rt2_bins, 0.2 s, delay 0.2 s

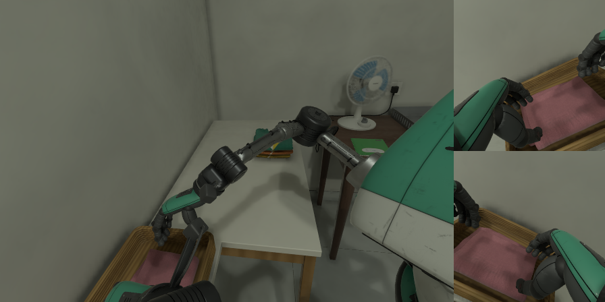R 639 -70 133, 11 30 -95, 99 0 12, 51, tips 14 14 124, 21 80 125, 4 80 125, -13 80 122, -28 82 109. L 637 72 135, 12 -30 -95, -99 0 -13, 49, tips 15 -15 124, 21 -79 125, 4 -79 126, -13 -79 122, -28 -81 110. Base. Camera 425 248 553, 20 -85 -48, -98 -18 -9

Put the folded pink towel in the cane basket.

0 128 128 135 128 131 130 64 127 123 128 128 133 128 128 133 128 128 134 128 128 132 127 128 128 134 127 131 129 64 128 134 128 128 122 128 128 122 128 128 122 128 128 122 127 128 128 128
